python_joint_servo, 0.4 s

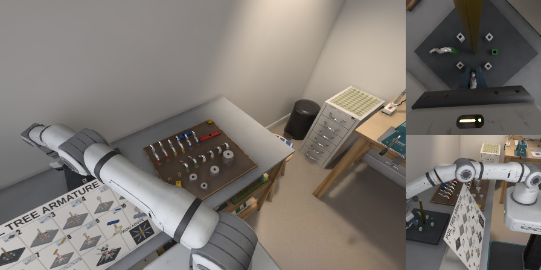R joints -25 74 41 -9 85 -22, 682 256 62, -24 -28 -93, -76 65 0, 13. Torso joints 529. Base. Camera -10 104 781, 57 -39 -72, -57 -82 0
arm.servo_j([-0.442, 1.293, 0.715, -0.155, 1.480, -0.385])
arm.gripper.move(0.013)
torso.move(0.529)
base.move(0.000, 0.000, 0.000)

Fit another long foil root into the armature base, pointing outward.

arm.servo_j([-0.442, 1.309, 0.703, -0.155, 1.477, -0.384])
arm.gripper.move(0.025)
